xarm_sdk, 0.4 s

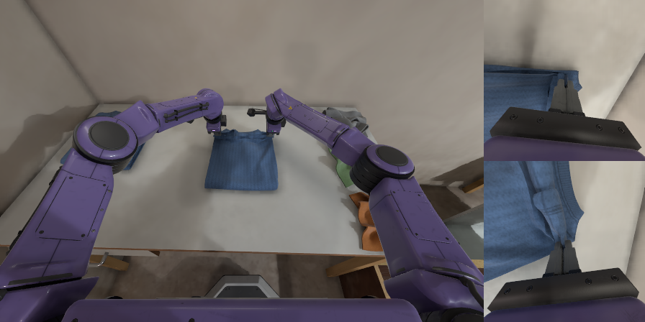R 709 -123 848, 35 -2 -94, 94 -2 35, 7. L 715 104 848, 34 -1 -94, 94 -3 34, 4. Base. Head 0 52. Camera 126 0 1387, 62 0 -78, 0 -100 0
right.set_servo_cartesian([709.2, -123.1, 847.6, 159.7, 0.4, 88.4])
right.set_gripper_position(61)
left.set_servo_cartesian([714.8, 104.2, 847.5, 159.8, -0.2, 88.3])
left.set_gripper_position(41)
base.move(0.0, 0.0, 0.0)
head.move(-0.1, 51.6)

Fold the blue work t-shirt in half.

right.set_servo_cartesian([716.0, -123.1, 838.7, 158.4, 0.3, 88.4])
right.set_gripper_position(68)
left.set_servo_cartesian([722.7, 104.1, 839.1, 158.3, -0.3, 88.4])
left.set_gripper_position(14)
base.move(-0.1, 0.0, 0.0)
head.move(0.0, 51.6)
